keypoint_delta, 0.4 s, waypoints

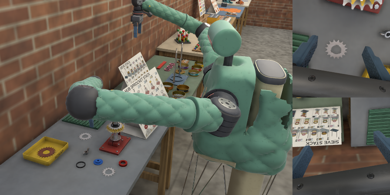R -39 478 1936, 0 100 0, -20 0 -98, 110. L -232 800 1335, 1 100 0, -36 0 -93, 81. Base. Camera 1738, 2 44 90, 100 -4 0

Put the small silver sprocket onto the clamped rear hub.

R500500500 L434575526498500500498500500 B500500500
